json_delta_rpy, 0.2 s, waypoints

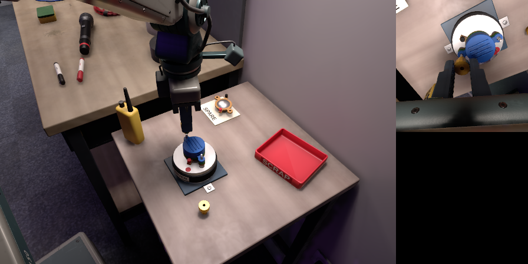R 520 -72 120, 0 0 -100, -55 -84 0, 19. Base. Camera 281 -396 511, 44 53 -73, 75 -66 -2

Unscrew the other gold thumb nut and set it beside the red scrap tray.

{"arm": {"position": {"x": 13.3, "y": -5.6, "z": 10.9}, "rotation": {"roll": 0.2, "pitch": 0.4, "yaw": -13.5}, "grip": 0.00}}
